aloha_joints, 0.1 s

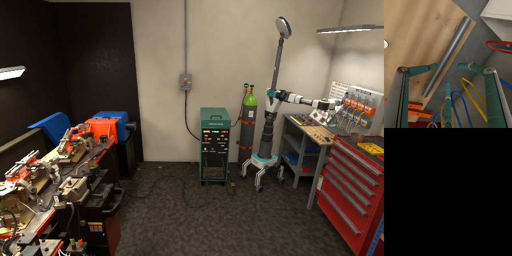R joints 79 87 -80 101 -101 77 -136, 478 -510 928, 21 -12 -97, 85 -47 24, 56, tips 0 -35 199, 30 17 199, -30 18 199. Torso joints 363. Base. Camera -2081 -1892 1830, 43 83 -36, 89 -46 0
[1.372, 1.527, -1.399, 1.763, -1.766, 1.336, -2.381, 0.32, 0.000, -0.035, 0.199, 0.030, 0.017, 0.199, -0.030, 0.018, 0.199, 0.363, 0.000, 0.000, 0.000]

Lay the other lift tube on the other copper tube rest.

[1.308, 1.513, -1.437, 1.742, -1.799, 1.229, -2.371, 0.32, 0.000, -0.035, 0.199, 0.030, 0.017, 0.200, -0.030, 0.018, 0.199, 0.363, 0.000, 0.000, 0.000]
